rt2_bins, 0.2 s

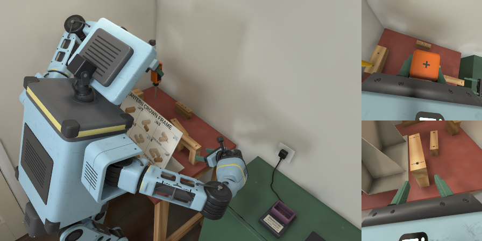R 511 -242 96, 1 83 -55, 100 -1 0, 64. L 528 136 365, 63 4 -77, 7 -100 1, 42. Base. Camera -239 -782 1072, 55 52 -65, 73 -67 8

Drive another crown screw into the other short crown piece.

0 128 126 127 137 128 127 107 128 128 128 128 128 128 181 128 128 128
